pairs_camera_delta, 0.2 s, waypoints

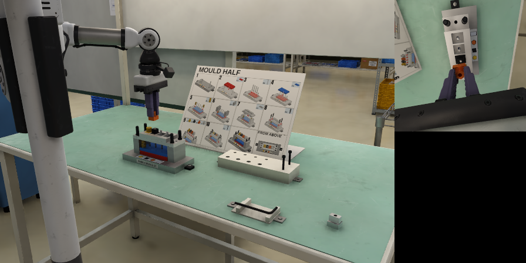R -139 -61 1174, 2 95 31, -50 28 -82, 16. Base. Camera 452, -2 -95 -30

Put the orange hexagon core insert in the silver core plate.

position x=+21 y=+16 z=-13 rotation rx=+0.1 ry=+4.3 rz=+1.4 grip=-8 | base forward=+0 left=+0 turn_left=+0.0
